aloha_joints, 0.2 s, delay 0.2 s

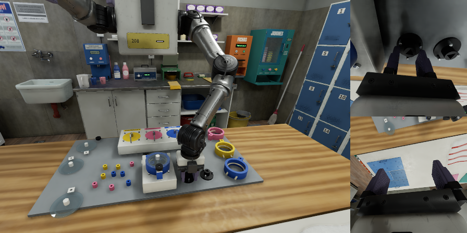R joints 109 26 -96 75 106 -96 49, 604 -144 577, 0 0 -100, 0 100 0, 94. L joints 59 14 -103 55 74 -57 46, 551 111 39, 0 0 -100, 7 100 0, 37. Torso joints 575. Base. Camera 1000 -37 504, -89 18 -42, 19 98 2
[1.031, 0.245, -1.799, 0.967, 1.294, -1.002, 0.795, 0.39, 1.907, 0.451, -1.682, 1.315, 1.854, -1.683, 0.863, 1.00, 0.575, 0.000, 0.000, 0.000]

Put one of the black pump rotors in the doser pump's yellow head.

[1.016, 0.231, -1.796, 0.932, 1.294, -0.989, 0.777, 0.39, 1.907, 0.451, -1.682, 1.316, 1.854, -1.683, 0.863, 1.00, 0.575, 0.000, 0.000, 0.000]
